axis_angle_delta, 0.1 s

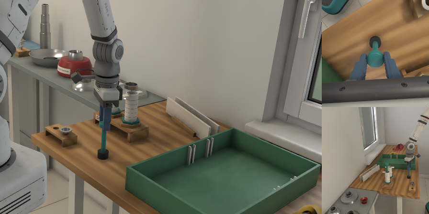R 534 17 112, 0 0 -100, 64 77 0, 31. Camera -458 -668 639, 83 42 -36, 48 -87 9

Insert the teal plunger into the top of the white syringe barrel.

position: 0.0 0.0 0.2; gripper: 2.6
